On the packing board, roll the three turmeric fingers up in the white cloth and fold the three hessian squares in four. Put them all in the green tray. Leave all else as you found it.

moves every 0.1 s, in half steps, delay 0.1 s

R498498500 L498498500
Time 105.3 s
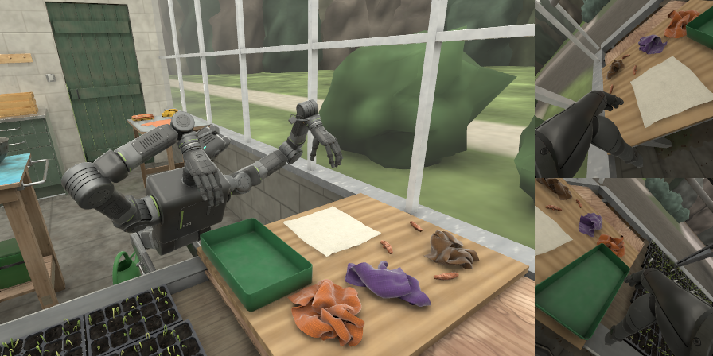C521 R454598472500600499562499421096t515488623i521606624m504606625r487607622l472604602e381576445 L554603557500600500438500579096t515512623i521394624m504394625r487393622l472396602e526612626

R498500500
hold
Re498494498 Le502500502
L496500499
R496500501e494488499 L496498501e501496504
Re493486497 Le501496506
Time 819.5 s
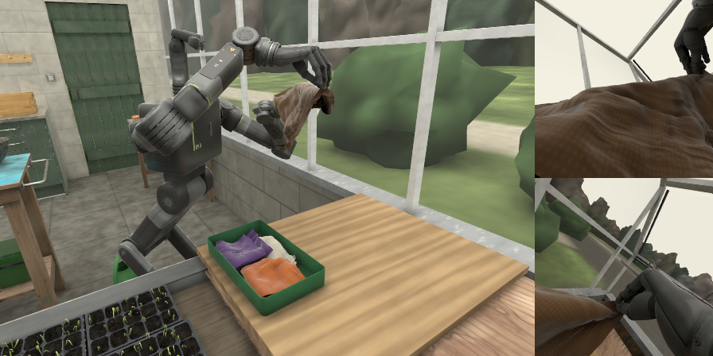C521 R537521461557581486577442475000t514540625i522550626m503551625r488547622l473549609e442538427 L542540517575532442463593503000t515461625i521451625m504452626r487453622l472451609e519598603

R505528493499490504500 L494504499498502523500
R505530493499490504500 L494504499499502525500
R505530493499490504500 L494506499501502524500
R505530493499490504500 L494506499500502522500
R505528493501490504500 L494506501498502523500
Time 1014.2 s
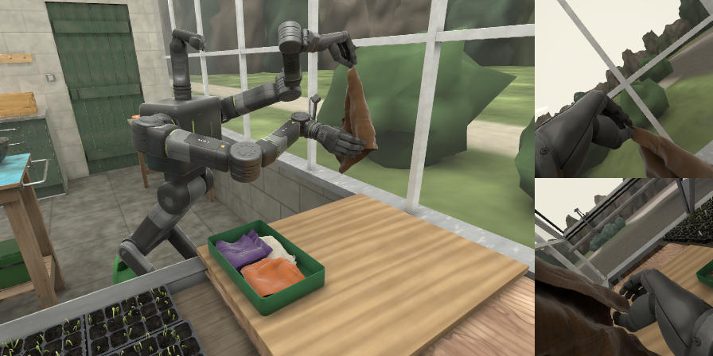C521 R574569503596528491491500400031t515523624i521570625m504570625r488569622l472571609e482574475 L571509524564574519429567479000t515466624i522452625m504454625r488453622l472451609e521530576

Rt500504500i500495500m500495500r500494500l500495500
Rt500504500i500495500m500495500r500494500l500495500
Rt500504500i500495500m500495500r500494500l500495500
Rt500504500i500495500m500495500r500494500l500495500
Rt500505500i500495500m500495500r500494500l500495500
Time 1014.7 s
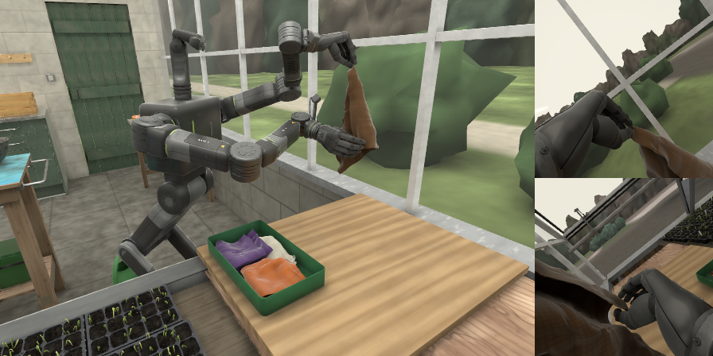C521 R574569503596528491491500400017t515529624i521561625m504561625r488559622l472563609e482574475 L571509524564574519429567479000t515466624i522452625m504454625r488453622l472451609e521530576

Rt500505500i500495500m500495500r500494500l500495500
Rt499505500i500495500m500495500r500494499l500495500
Rt499505500i500495500m500495500r500494499l500495500
Rt500505500i500494500m500495500r500495500l501495500
Rt500505500i500494500m500495500l501495500
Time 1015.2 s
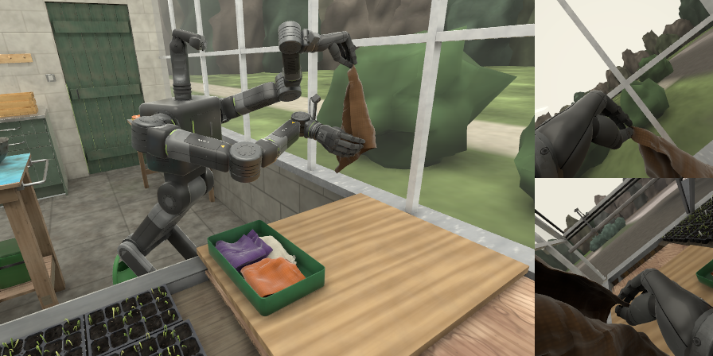C521 R574569503596528491491500400002t515536625i521554626m504554625r487549621l472555609e482574475 L571509524564574519429567479000t515466624i522452625m504454625r488453622l472451609e521530576

Rt500505500i500494499m500494500l500495500
Rt500507499i500494498
Rt500507499i500497499m500498499
Rt501511497i499493498m501497498
Rt501517494i498490496m501495497
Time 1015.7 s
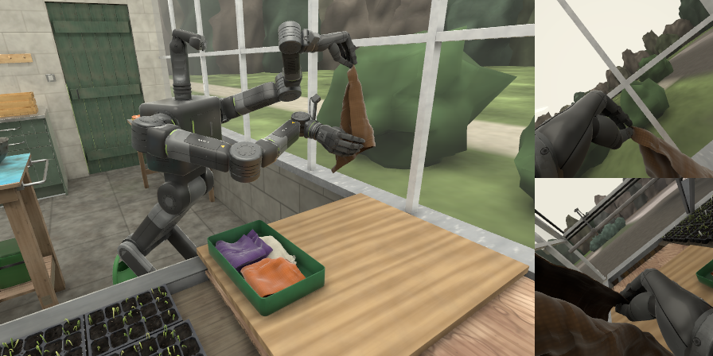C521 R574569503596528491491500400000t515538626i522552626m503550626r488547622l472549609e482574475 L571509524564574519429567479000t515466624i522452625m504454625r488453622l472451609e521530577

Rt502521492i498487495m501494497
Rm500494497
hold
Rt502522492i498488495
Rm501494497
